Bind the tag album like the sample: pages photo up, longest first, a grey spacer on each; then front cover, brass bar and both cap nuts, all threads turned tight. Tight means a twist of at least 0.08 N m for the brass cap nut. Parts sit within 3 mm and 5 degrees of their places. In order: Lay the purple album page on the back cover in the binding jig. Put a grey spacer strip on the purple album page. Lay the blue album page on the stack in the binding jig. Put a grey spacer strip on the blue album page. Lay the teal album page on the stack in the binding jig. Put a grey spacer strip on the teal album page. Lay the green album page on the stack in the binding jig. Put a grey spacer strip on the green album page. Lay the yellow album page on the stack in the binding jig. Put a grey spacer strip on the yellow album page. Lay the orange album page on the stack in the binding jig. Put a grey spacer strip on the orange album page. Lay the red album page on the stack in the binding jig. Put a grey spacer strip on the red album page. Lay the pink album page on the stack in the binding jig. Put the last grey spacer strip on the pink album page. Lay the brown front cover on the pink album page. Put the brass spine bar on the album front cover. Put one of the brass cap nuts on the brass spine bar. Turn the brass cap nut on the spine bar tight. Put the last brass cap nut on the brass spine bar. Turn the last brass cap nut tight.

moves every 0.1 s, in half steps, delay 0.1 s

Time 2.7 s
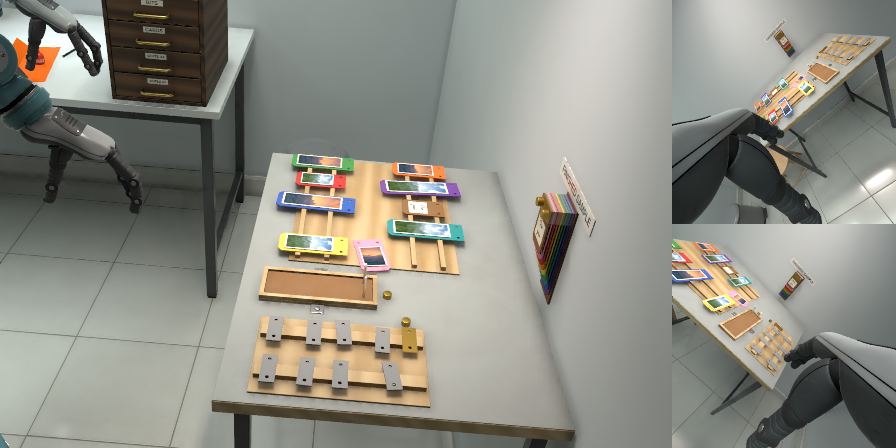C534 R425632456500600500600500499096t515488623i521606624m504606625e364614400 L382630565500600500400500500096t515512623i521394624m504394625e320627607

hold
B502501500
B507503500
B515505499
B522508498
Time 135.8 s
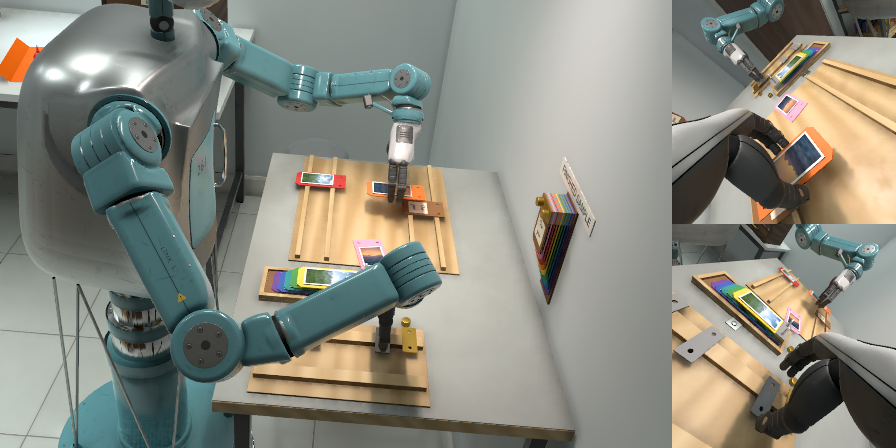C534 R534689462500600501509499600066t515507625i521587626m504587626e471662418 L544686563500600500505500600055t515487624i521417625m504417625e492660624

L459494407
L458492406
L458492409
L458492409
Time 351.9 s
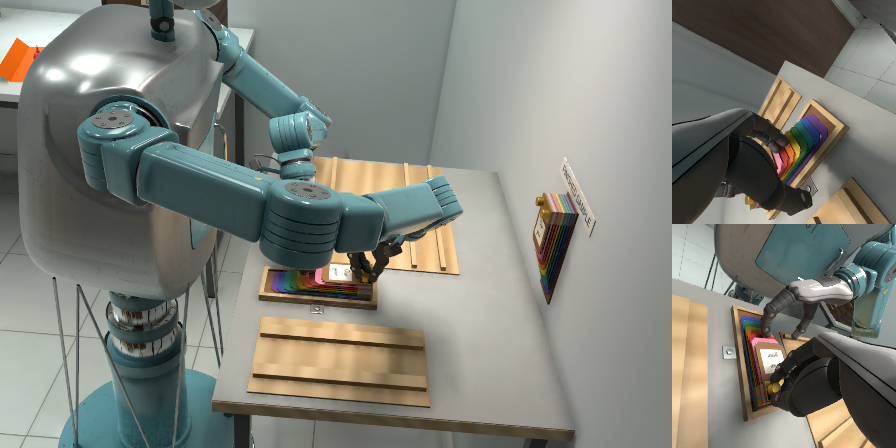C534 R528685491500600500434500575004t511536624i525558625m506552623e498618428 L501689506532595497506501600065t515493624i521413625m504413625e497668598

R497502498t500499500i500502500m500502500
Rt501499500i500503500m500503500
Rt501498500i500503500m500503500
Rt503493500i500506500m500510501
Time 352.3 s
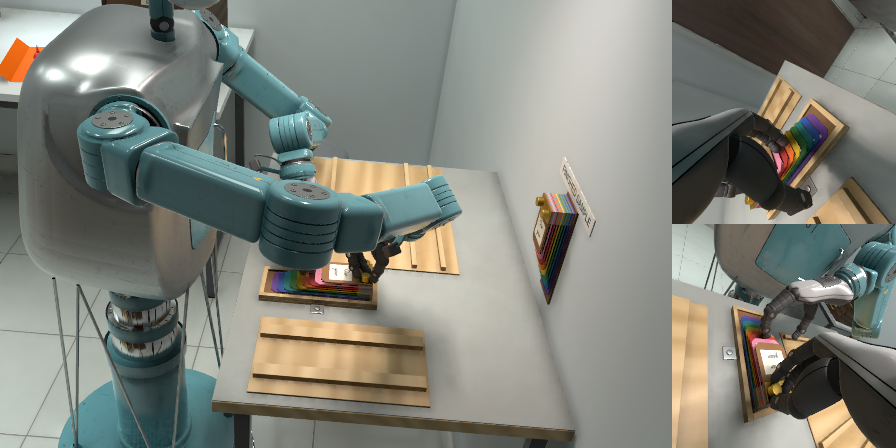C534 R527685491500600500434500575009t510533624i525560625m506555623e497619428 L501689506532595497505501600065t515493624i521413625m504413625e497668598

Rt505493500i499505500m501512502 Lm501500501
Rt504495500
Rt502499500m501504501
Rt501501500
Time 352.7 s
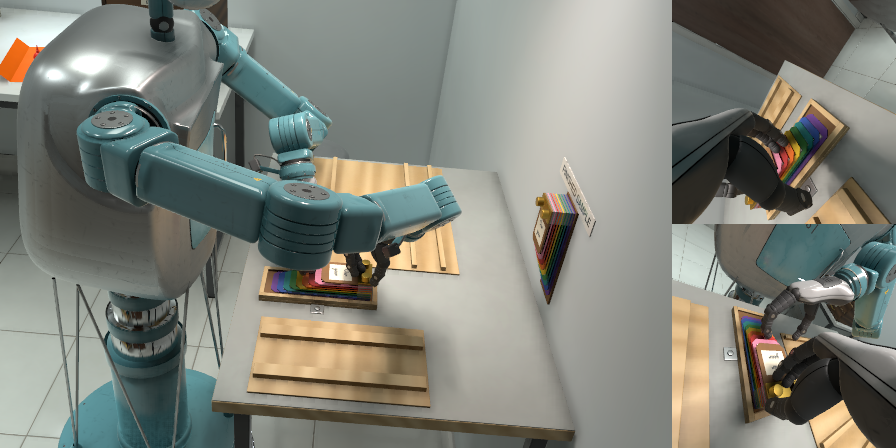C534 R527686491500600500434500575024t514527624i524565625m507566625e497619428 L501689506532595497505501600065t515493624i521413625m504413625e497668598

hold
Rm500500501
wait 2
R500494500t500499500i500502500m500502500 L501496503m501500501
R500486500t500498500i500503500m500503500 L501484503m501500502
R500476500t500497500i500504500m500503500 L500464500502500504500m501501501
R500472500500506500500i500502500 L500450507500500507500m499501499
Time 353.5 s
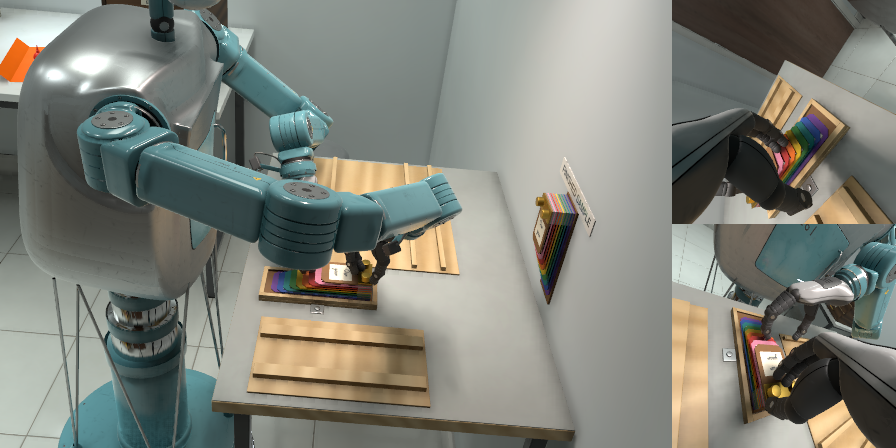C534 R527684491500600500434500575025t515527624i524567625m507568626e497618428 L501687507531595498505500600066t515493624i521413625m505412626e498667598

R500482500500532500500t500493500i500506500m500506500e484482477 L508458537501500510500
R502494501500558500500e472482461 L518476568500500512500
R500498500500570500500 L521488587500500512500
R500496500500572500500 L522492594500500512500
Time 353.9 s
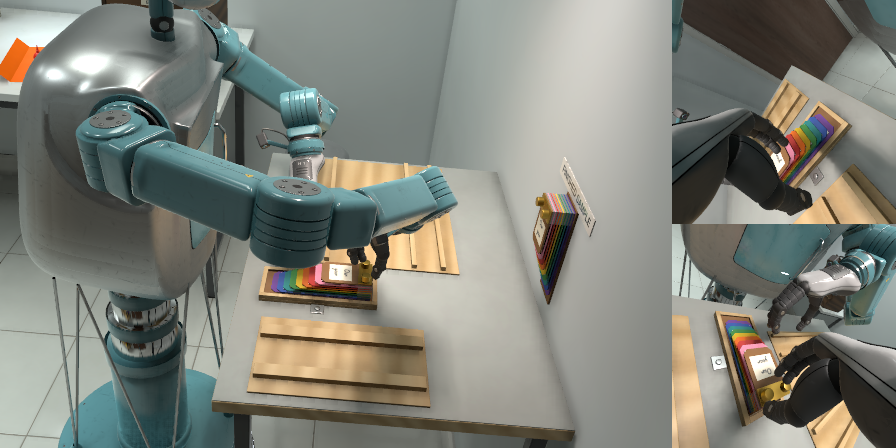C534 R527680491500600500452500588036t515521624i524573625m507573626e494614423 L503679514525597498505500600065t515493624i521413625m504414625e500663603

R500494500500572500500 L522494594502500513500
R500494500500572500500e468460472 L522494594502500513500
R501494498500572500500 L522494594503500511500
R502494497500572500500 L523494592501500510500
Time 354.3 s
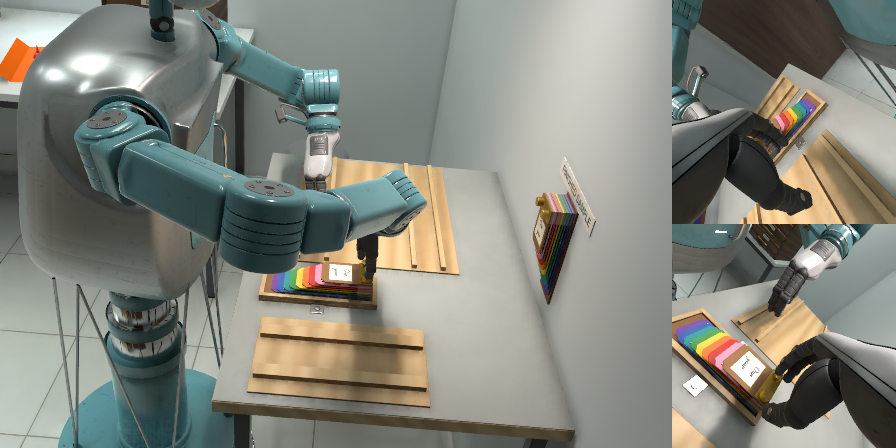C534 R527679490500600499504501600040t515519624i524574625m507574626e486609415 L507678534516599499505501600065t515493624i521413625m504413625e493658624

R502494497502564501500 L521496579501500510500
R499496497502556501500 L516498567501500510500
R499498497502554501500e494474506 L516498560501500510500
R499498497500556500500e494520487 L515496553501500510500
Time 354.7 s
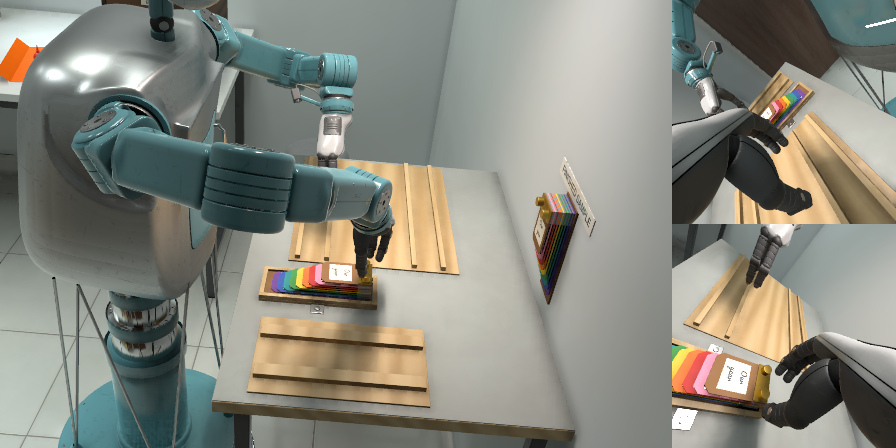C534 R527678490500600499549501587040t515519624i524574625m507574626e483596415 L511677552509600499506500600065t515493624i521413625m504413625e485652638

R503500495500562500500e497550477 L512496547501500510500
R506500494500568500500 L508498535502500508500
R506498497501572498500 L506500525501500505500
R504498498501574498500 L504500514501500505500
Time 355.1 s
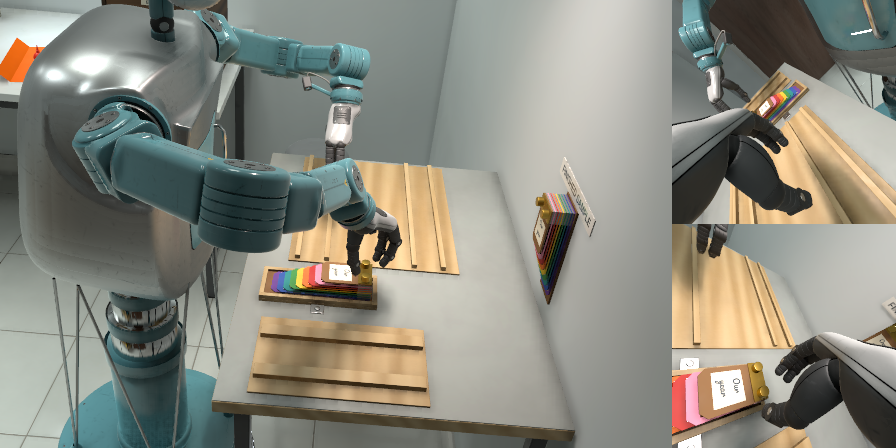C534 R527678489499600499582501557040t515519624i524574625m507574626e482603412 L513676562502600499506501600065t515493624i521413625m504413625e481648644

R503500499500570500500 L501500503501500503500
R500500500500546500500 L501500498
R500500500
R500500500500504500500
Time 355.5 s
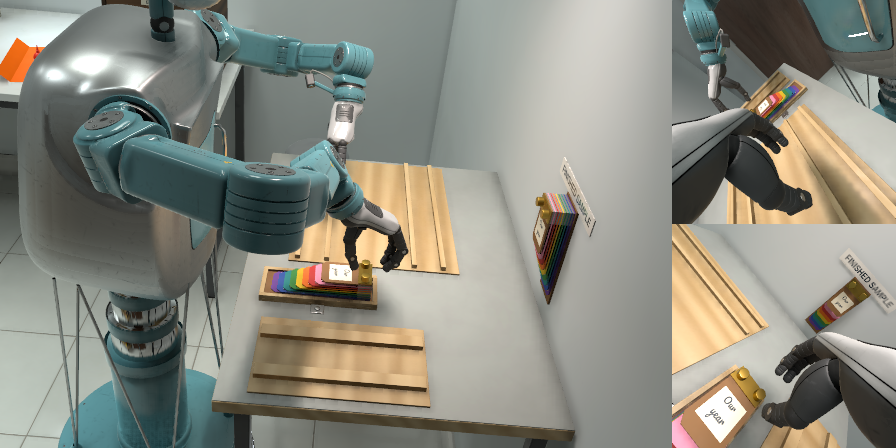C534 R528678489500600500599500514040t515519624i524574625m507574626e488606417 L514676564500600500506500600065t515493624i521413625m504413625e480648644

hold
hold
Rt501500500
Rt513506501i500510500m500504501
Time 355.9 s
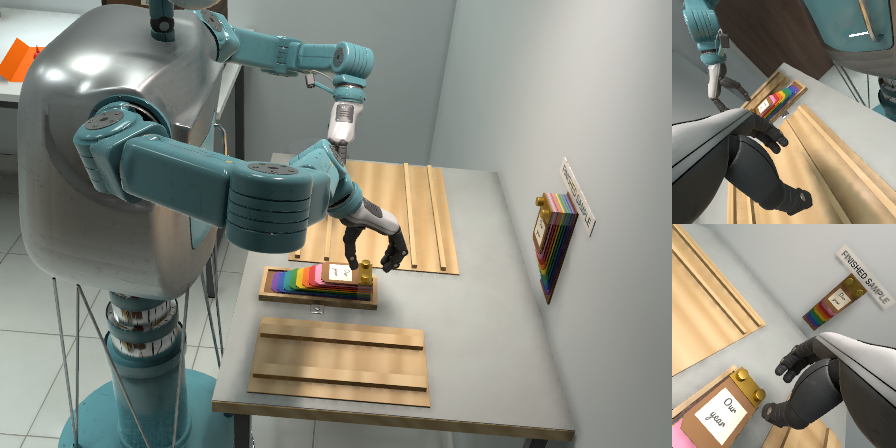C534 R528678489500600500599500512040t515519624i524574625m507574626e488606417 L514676564500600500506500600065t515493624i521413625m504413625e481648644

Rt539524494i502532497m500521503
Rt551546479i502550487m499543499
Rt540561462i502554475m498560486
Rt504564454m498555476
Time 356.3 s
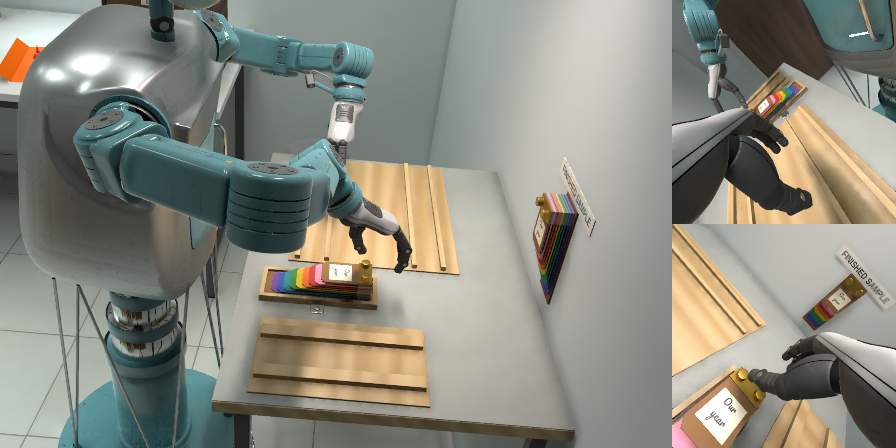C534 R528678489500600500599500512046t561549614i526614619m506606628e488606417 L514676564500600500506500600065t515493624i521413625m504413625e481648644

Rm498532481
Rt490520483i500505495m499512491
Rt497503498i497493507m499496503
Rt500487509i491465523m499462518
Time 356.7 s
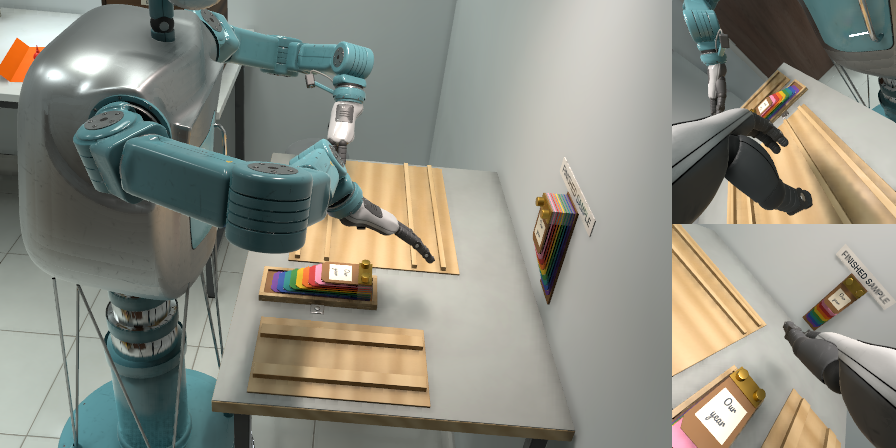C534 R528678489500600500599500512028t560601575i526640601m504649607e488606417 L514676564500600500506500600065t515493624i521413625m504413625e481648644

Rt490473514i490432527m500415505
Rt477460509i494423515m502407469
Rt466457496i499442502m503437451
Rt475469492m502477461
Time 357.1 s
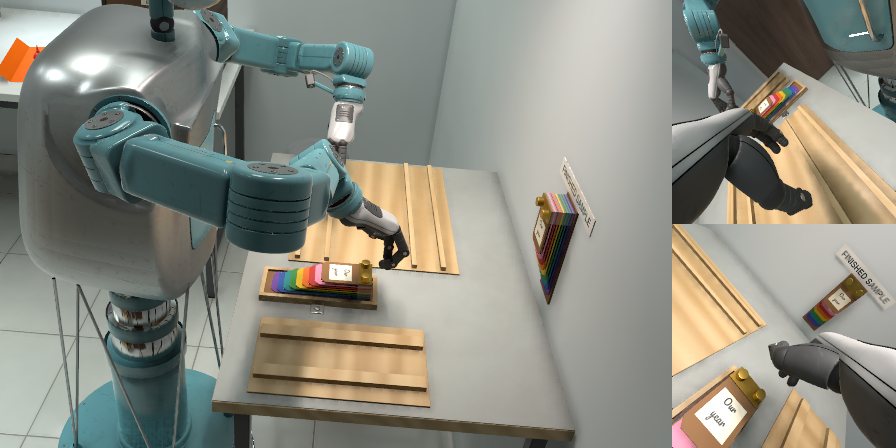C534 R528678489500600500599500512000t543571589i516566628m505553601e488606417 L514676564500600500506500600065t515493624i521413625m504413625e481648644

Rm501496485
Rt493495497i501497499m500499495
R500502500t496498499
R496510500t497498499i500498499
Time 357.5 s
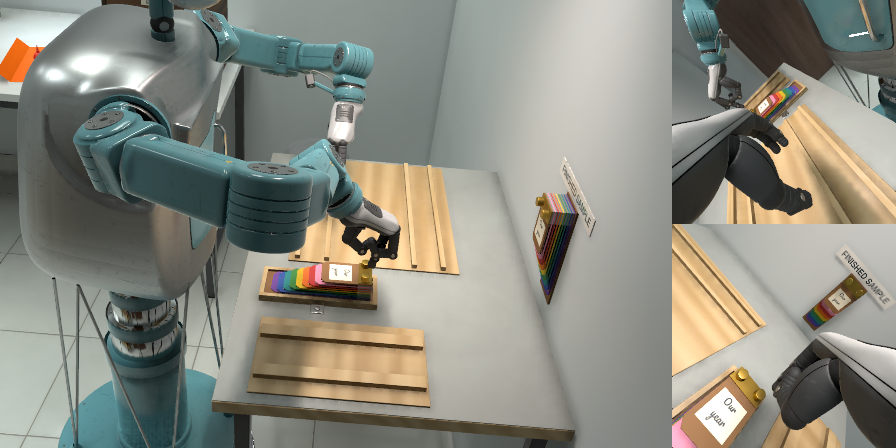C534 R528678489500600500599500512000t523547581i517549625m506544575e488606417 L514676564500600500506500600065t515493624i521413625m504413625e481648644

R492520502i500498500
R492520502t499498500i500499500
R493516500
hold
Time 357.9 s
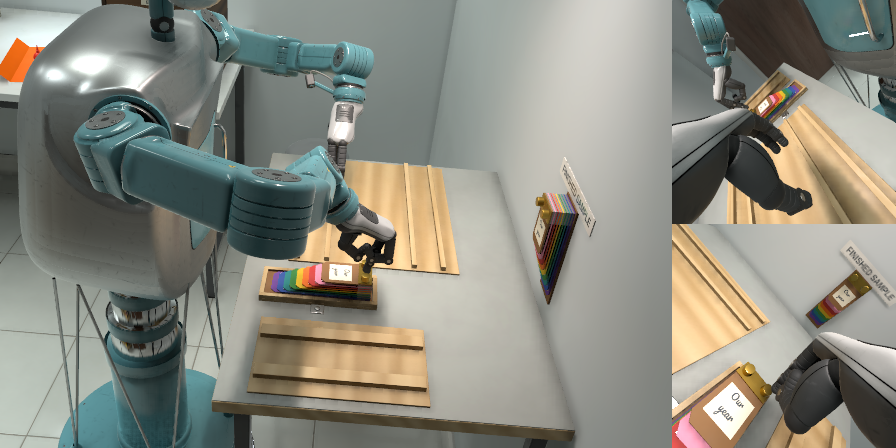C534 R527681489500600500599500512000t521545580i517548624m506543574e489608418 L514676564500600500506500600065t515493624i521413625m504413625e481648644

hold
hold
R505504499
R510506499
R507508500
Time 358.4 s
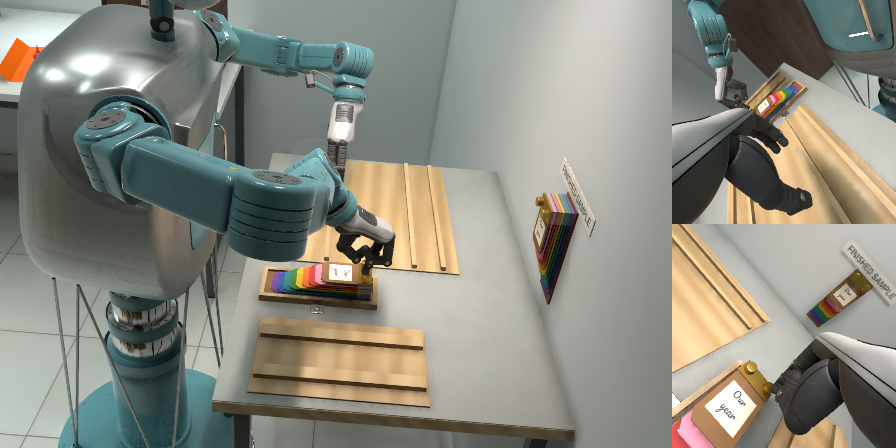C534 R527682489500600500599500512000t521544581i517547624m506543574e489609418 L514676564500600500506500600065t515493624i521413625m504413625e481648644

R503510499
R500510500i500501500e502500501
R498514499e504498505
Ri499502501e504504505
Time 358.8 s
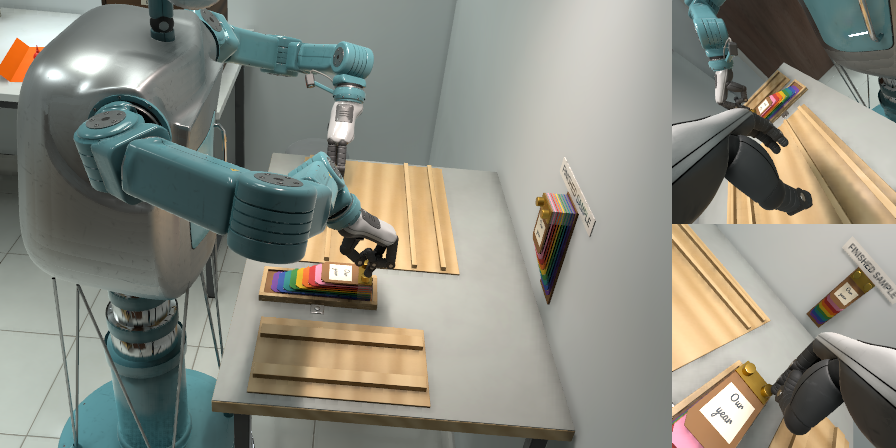C534 R528683489500600500599500512000t521544581i518546624m506543574e489609418 L514676564500600500506500600065t515493624i521413625m504413625e480648644

hold
R496514500i499503501
Ri499505502
Ri499504501
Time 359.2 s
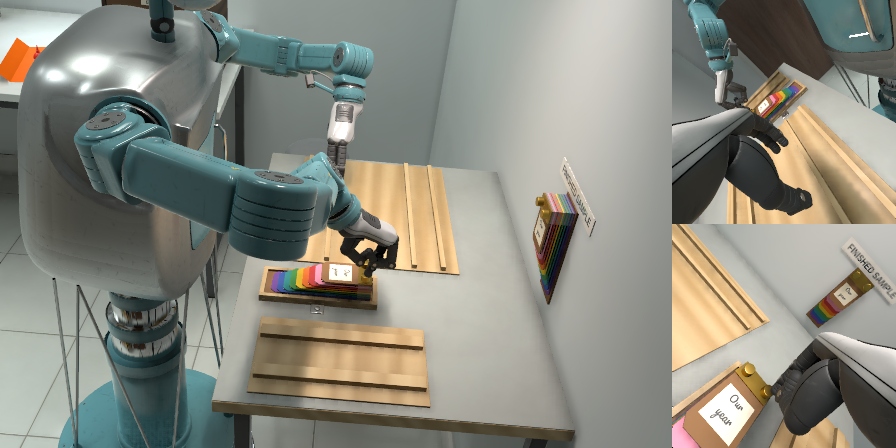C534 R528683489501600501599499512000t521544581i518545624m506543574e489609418 L514676564500600500506500600065t515493624i521413625m504413625e481648644

R492516498i499505502
R490518497
R488518497499504502500
R486520496498506503500i499505502
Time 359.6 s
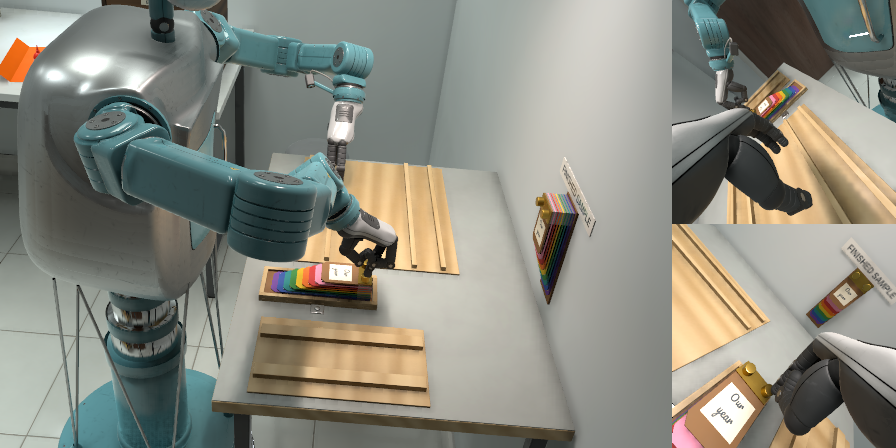C534 R528683489501600501599499512000t521544581i517546624m506543574e489609418 L514676564500600500506500600065t515493624i521413625m504413625e481648644

R489520496498504503500i499505501
hold
R493522496
Ri500501501
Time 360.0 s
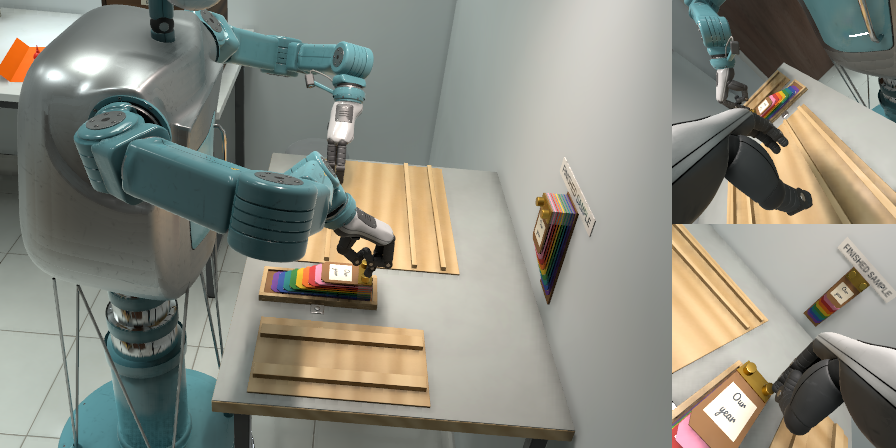C534 R527683489502600501600498509000t521544581i517550625m506543574e489609418 L514676564500600500506500600065t515493624i521413625m504413625e481648644

R493522496497502505500
R489522496497506505500i500500501
R487522495500512504500
R485522494500514504500
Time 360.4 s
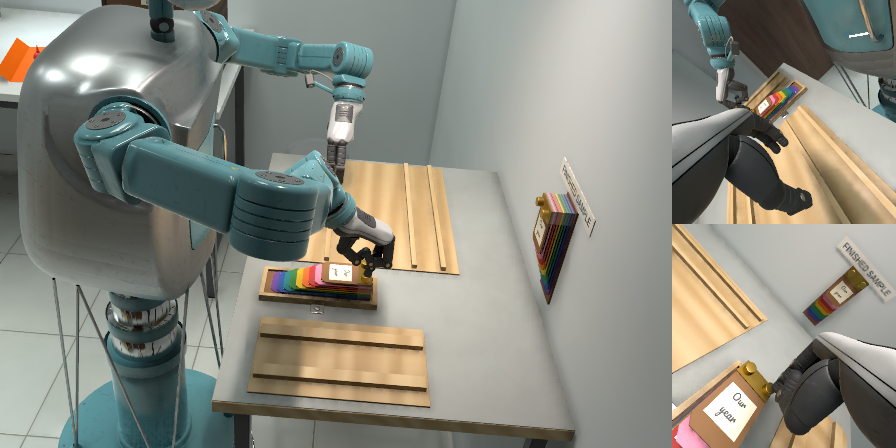C534 R527683489502600500600498507000t521544581i517550625m506543574e490609418 L514676564500600500506500600065t515493624i521413625m504413625e481648644

R485522494497514505500
R485522494
Ri500499500
Ri500498499
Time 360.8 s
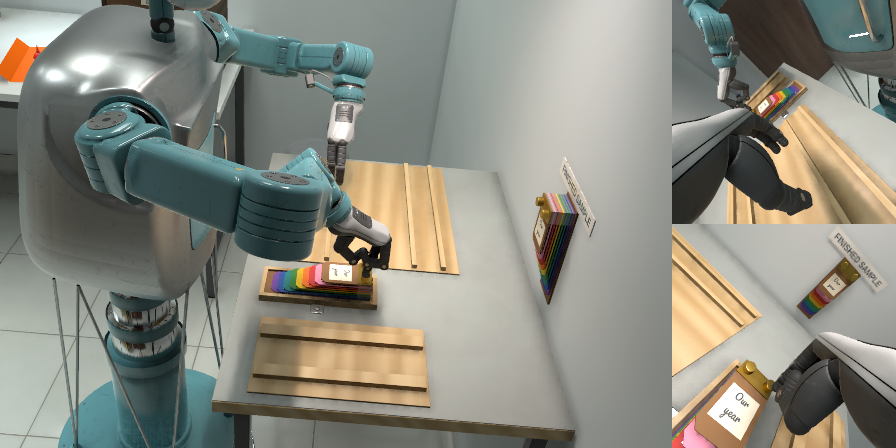C534 R526683489503600500600497499000t521544581i517551625m506543574e491610420 L514676564500600500506500600065t515493624i521413625m504413625e481648644

R491522495i500497499
R491522495i500496499
R495514497499498506500i501492498
R500504500499492506500i501493498
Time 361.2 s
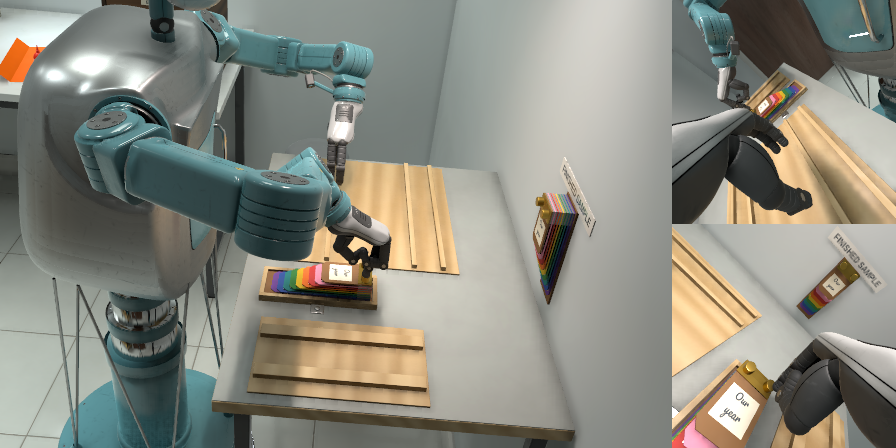C534 R526683489503600500600497499000t521544581i517552626m506543574e491610420 L514676564500600500506500600065t515493624i521413625m504413625e481648644

R504498500498484503500
R509494501499480502500
R510494499500480500500i500501500e486488487
R508498498500482500500i500502501
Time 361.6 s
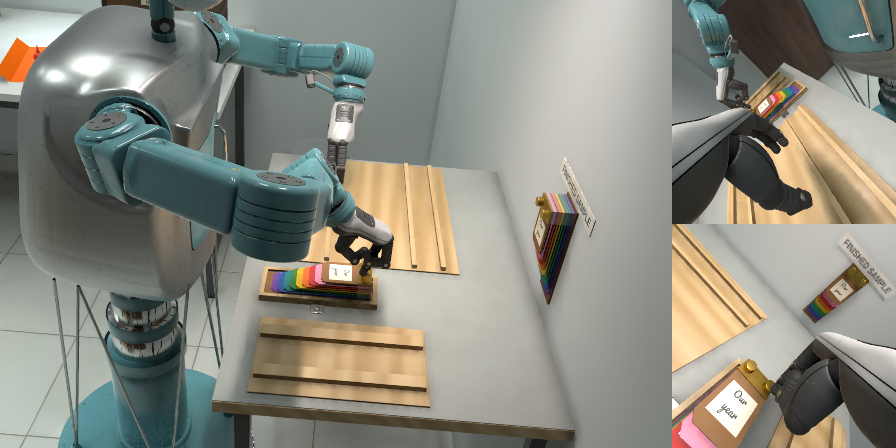C534 R526682489500600500600500509000t521544581i518545624m506543574e490609418 L514676564500600500506500600065t515493624i521413625m504413625e481648644

R505504499500488500500
R502508501
R496512500
R492516498
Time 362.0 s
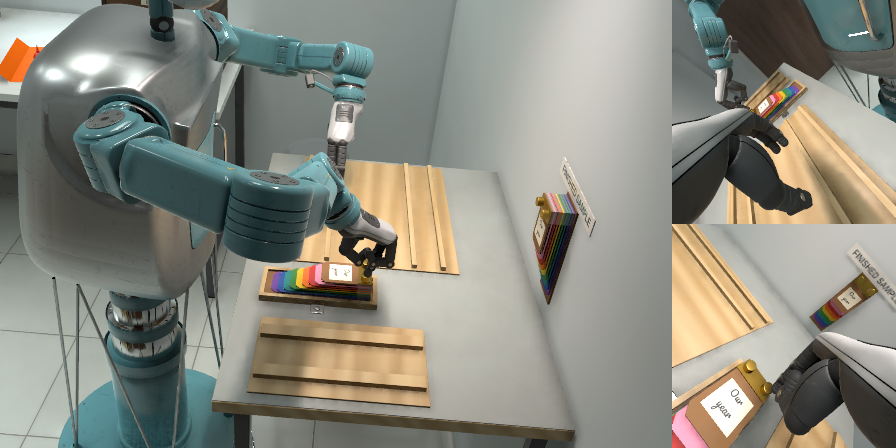C534 R528683488500600500598500518000t521544581i518548624m506543574e488608417 L514676564500600500506500600065t515493624i521413625m504413625e480648644

R487522495
R484528495i499501500
R487530495
Ri500499500
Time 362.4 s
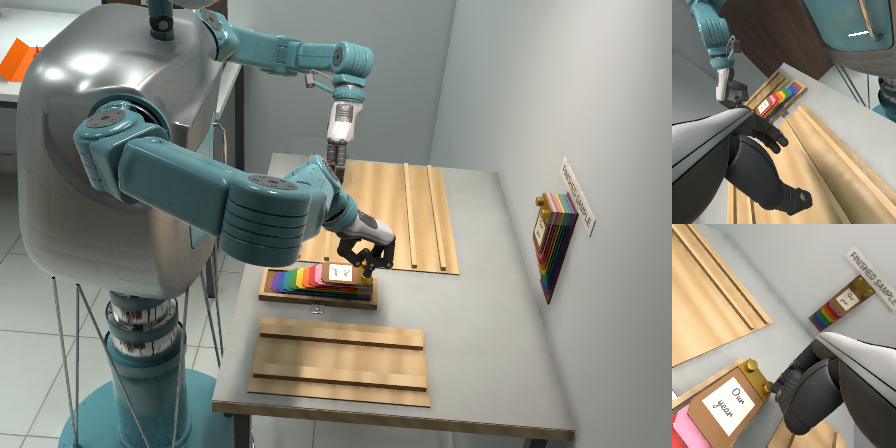C534 R527683488503600500598497518000t521544581i517549625m506543574e488610416 L514676564500600500506500600065t515493624i521413625m504413625e480648644

hold
hold
R487530495499512506500i500498499
R485530494499524506500
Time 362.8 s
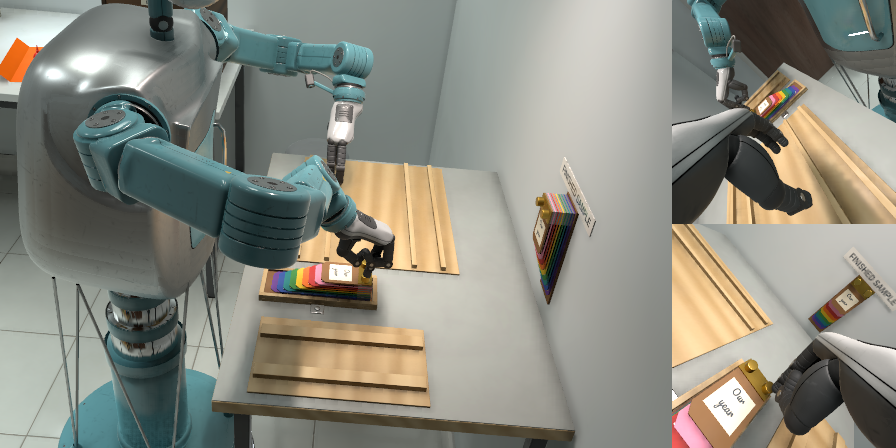C534 R527683488503600501598497518000t521544581i517549625m506543574e487610416 L514676564500600500506500600065t515493624i521413625m504413625e480648644

R482532494498528508500
R482532494498530508500i501495498e524514526
R482532494498530508500e525510529
R482532494498526508500e522514527
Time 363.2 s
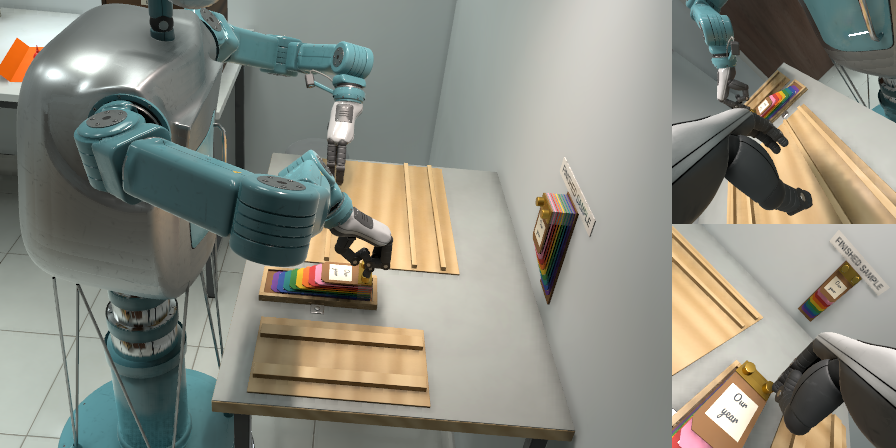C534 R526683489503600501600497499000t521544581i517550625m506543574e491611419 L514676564500600500506500600065t515493624i521413625m504413625e480648644

R482532494498516508500e514520520
hold
hold
hold
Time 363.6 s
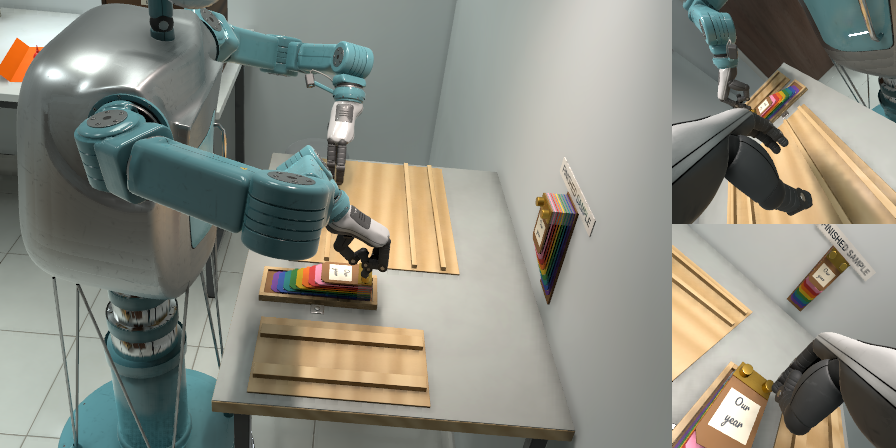C534 R526683488504600501599497486000t521544581i517549625m506543574e493611422 L514676564500600500506500600065t515493624i521413625m504413625e480648644

R490522497
R494514499498496508500i500495498
R499506502497492505500
R502498504498490503500i500498499
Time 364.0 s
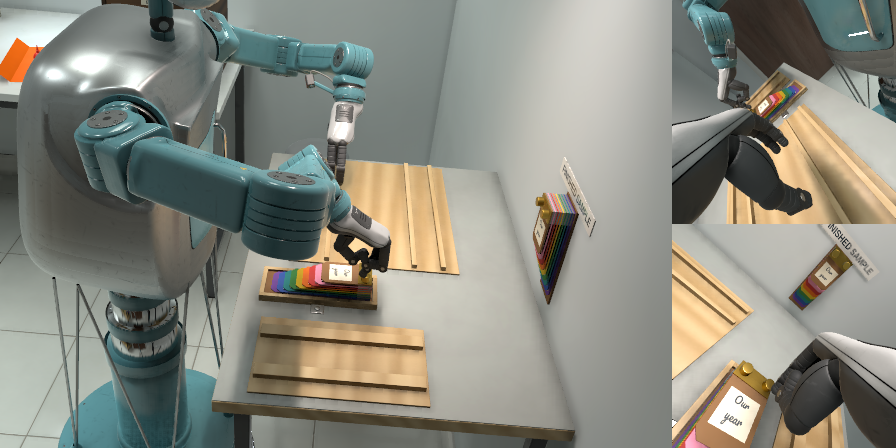C534 R526683488501600500599499488000t521544581i518545623m506543574e493611422 L514676564500600500506500600065t515493624i521413625m504413625e480648644

R504490509499486502500i500498499
R507484516500480500500i500499500
R508490530500476500500i500501501
R511498541500474500500
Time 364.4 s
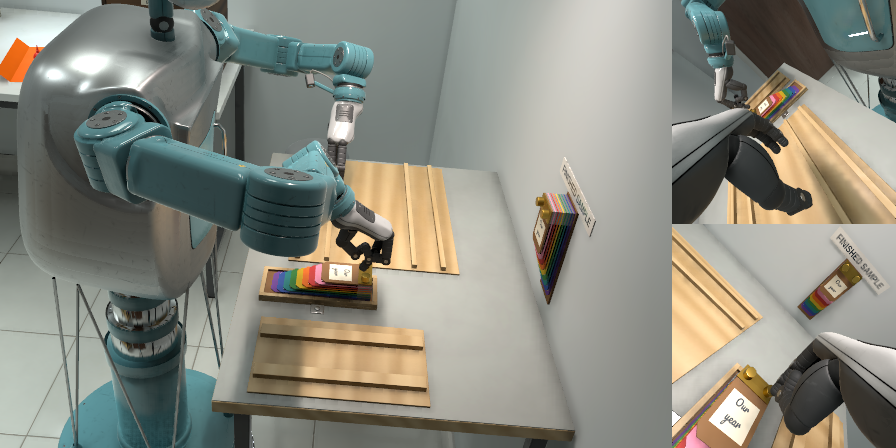C534 R527681491500600500600500501000t521544581i518544623m506543574e492610421 L514676564500600500506500600065t515493624i521413625m504413625e480648644

R508504537500476500500i499504501e512494519
R504508525500480500500i499503501
R502510513502488501500
R501512503
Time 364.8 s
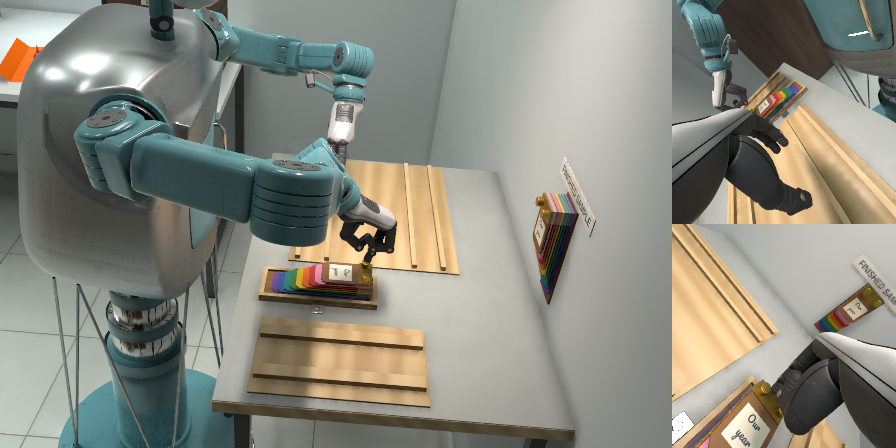C534 R528682498500600499599500517000t521544581i517548624m506543574e495609425 L514676564500600500506500600065t515493624i521413625m504413625e480648644

R497514498500500500500
R492516498
R487522495
R485528494
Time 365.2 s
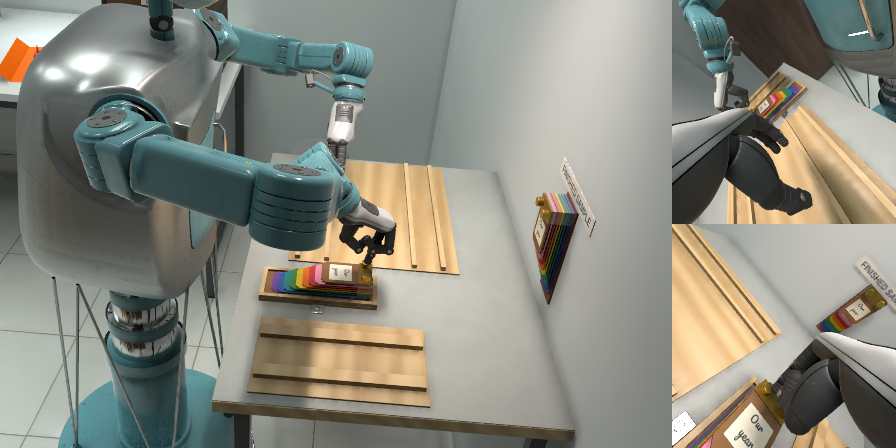C534 R528683498502600500598498518000t521544581i517548625m506543574e495610425 L514676564500600500506500600065t515493624i521413625m504413625e480648644

R487530495
R487530495
Ri500498499
hold
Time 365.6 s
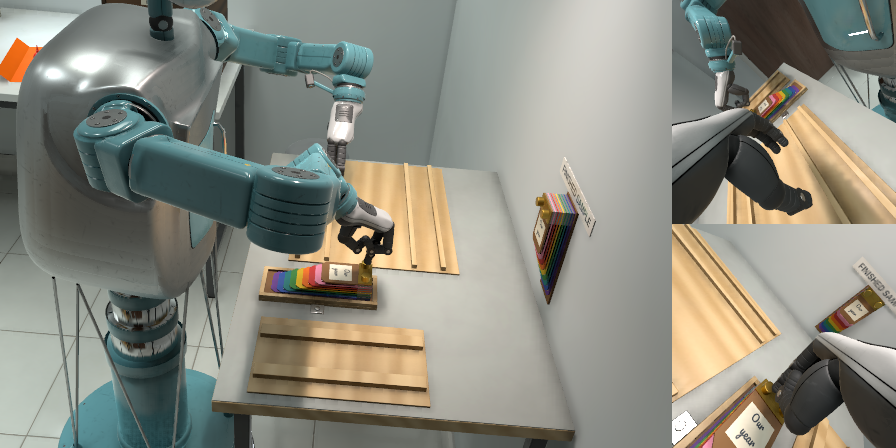C534 R527683498503600501598497518000t521544581i517550625m506543574e494611424 L514676564500600500506500600065t515493624i521413625m504413625e480648644

R489530496498502508500i501497499
R487532495498512508500i500499500
R484532495497522505500
R482532494497528505500i500496499
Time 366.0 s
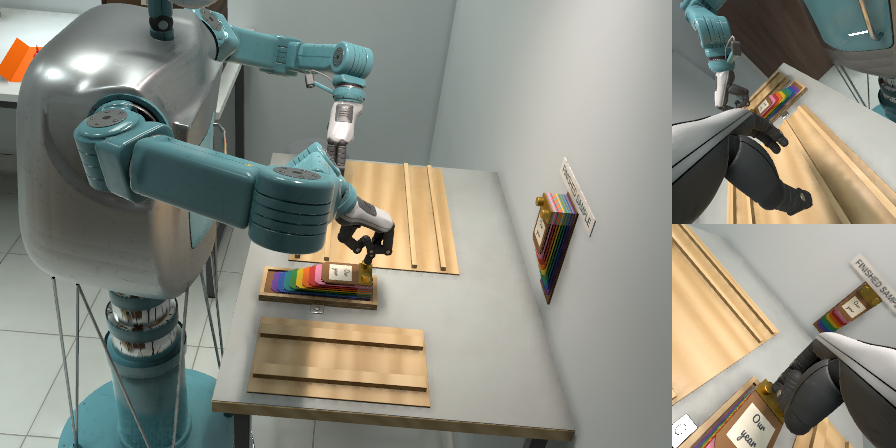C534 R527683498503600501599497512000t521544581i517550625m506543574e495611425 L514676564500600500506500600065t515493624i521413625m504413625e480648644

R482532494498528508500i501495498e519516527
R482532494498528508500i501494498
R482532494498526508500
R483532493498518508500i501494498
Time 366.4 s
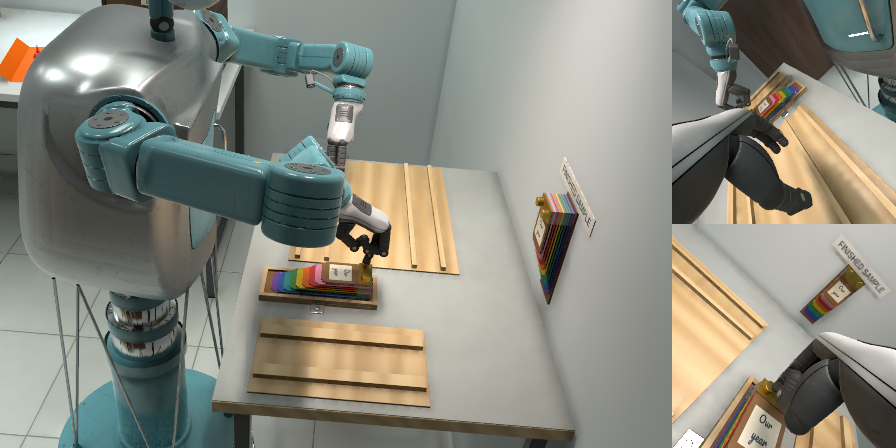C534 R526683498504600501600496492000t521544581i517551625m506543574e498612429 L514676564500600500506500600065t515493624i521413625m504413625e481648644

R485532494
Ri501493498
Ri501492497
R487530495 Lt500502500i500497500m500497500
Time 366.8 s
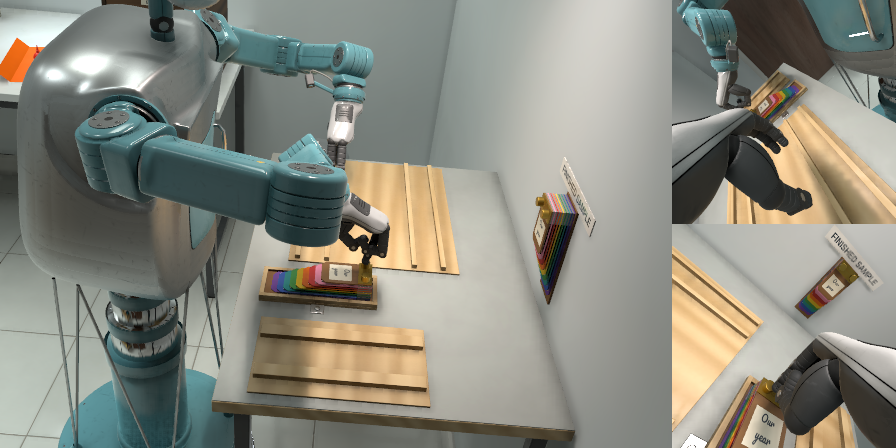C534 R526683498504600501599496486000t521544581i517550625m506543574e499613431 L514676564500600500506500600065t515493624i521413625m504413625e481648644

R492520498498498508500i501495498 Lt500508500i500492500m500491500
R496510500498496508500i501496499 Lt500513500i500486500m500486500
R500500500497494505500i500499500 Lt500517498i500485499m500484500
R504490500498494503500 Li500489499
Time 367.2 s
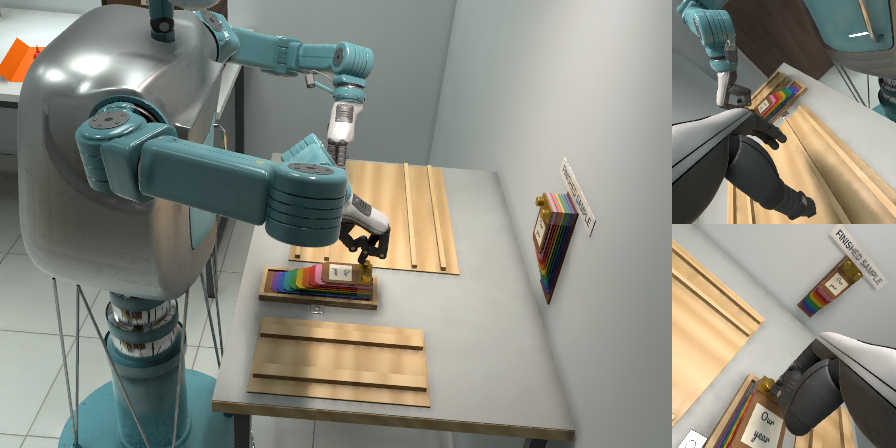C534 R526683498501600500599499488000t521543581i518544623m506543574e499613431 L514676564500600500506500600086t515503625i521402625m504402625e481648644

R504474500500488500500i500498499 Lm500494500
R503460495500478500500i500501500e479468472
R502454476500474500500e463460453
R506452455502474501500e444466433
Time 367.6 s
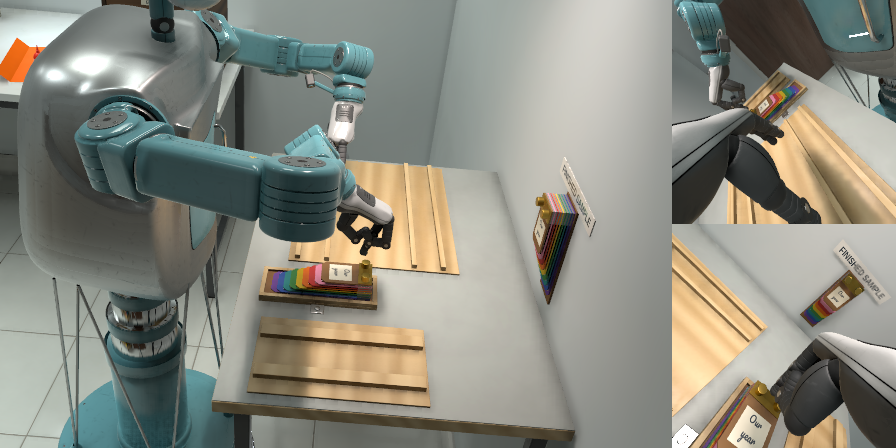C534 R527677497500600499600500500000t521543581i518544623m506543574e497609428 L514676564500600500506500600096t515512623i521394624m504394625e481648644

R507458428502476501500e425484414
R510470408500474500500e408496407
R512474400500474500500e402506415
R510474404500474500500
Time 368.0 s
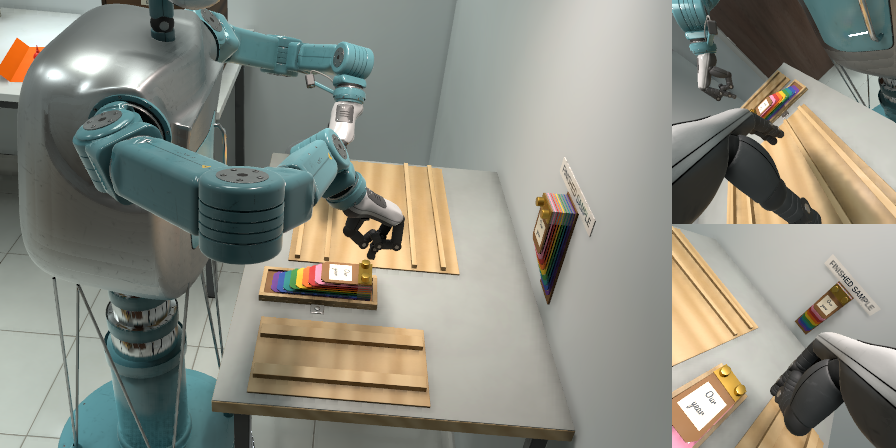C534 R529669481500600500598500519000t521543581i518544623m506543574e481604411 L514676564500600500506500600096t515513623i521394624m504394626e480648644

R510478416499474502500
R509482429499474502500
R508488447500474500500
R505492464498476499500
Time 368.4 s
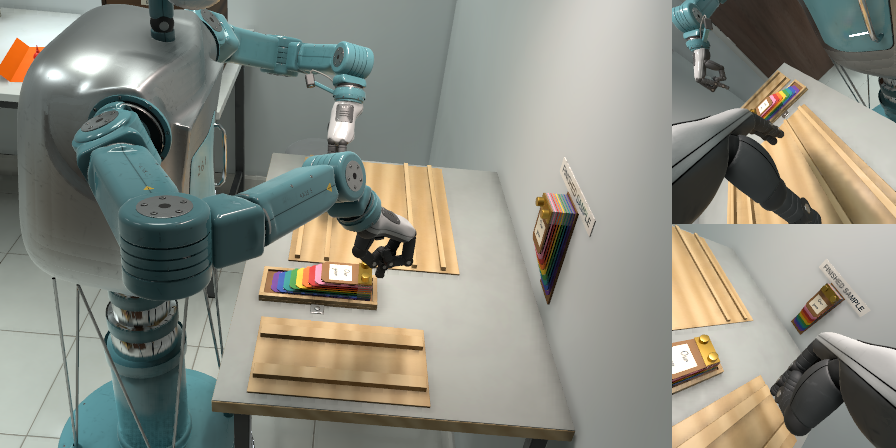C534 R530664464500600501593500537000t521543581i518544623m506543574e463607399 L514676564500600500506500600096t515513623i521394624m504394626e480648644

R502496480498486499500
hold
hold
hold
hold
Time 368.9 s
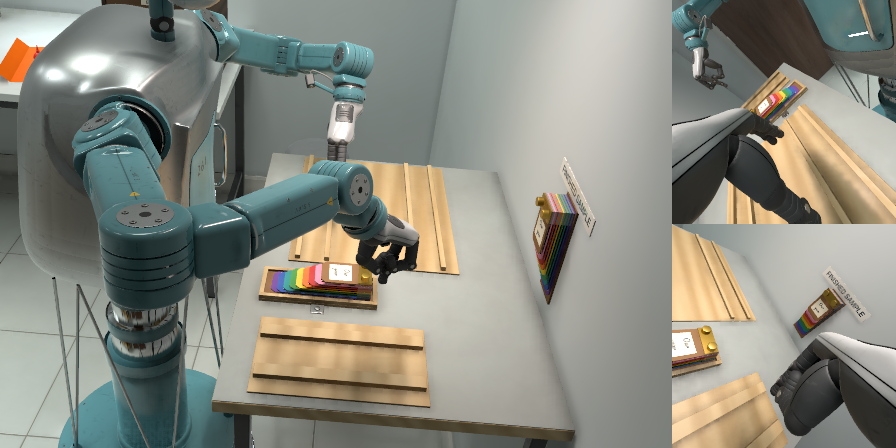C534 R531663460500600500589500545000t521543581i518544623m506543574e459609397 L514676564500600500506500600096t515513623i521394624m504394626e480648644

hold
R499502502
hold
R500502500
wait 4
